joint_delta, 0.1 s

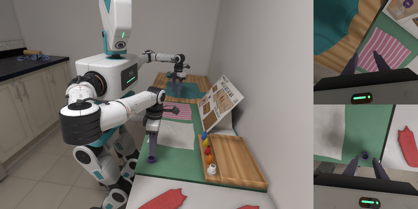R joints 102 56 -102 131 -86 84 -113, 337 -203 77, 1 0 -100, 14 -99 0, 54. L joints 97 92 -90 118 -87 96 -106, 335 436 103, 0 0 -100, 74 -67 0, 60. Torso joints 303. Base. Camera 475 -746 577, -21 87 -45, 96 26 5

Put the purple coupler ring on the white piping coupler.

R504503497509506499505500 L501500501500500501500500 T499 B500500500
